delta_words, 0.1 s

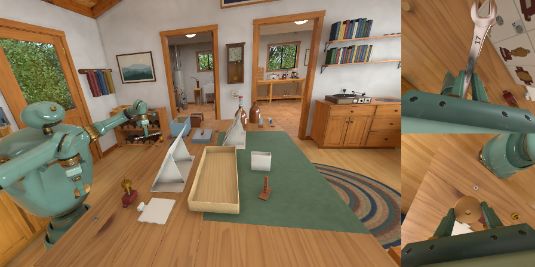R -529 423 569, 0 100 1, -63 -1 77, 56. L -414 400 1096, 0 100 0, 52 0 -85, 16. Base. Camera 630, -3 36 93, 100 8 0

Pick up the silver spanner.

R away 1 close 4 L away 1 tipaway 0 close 16
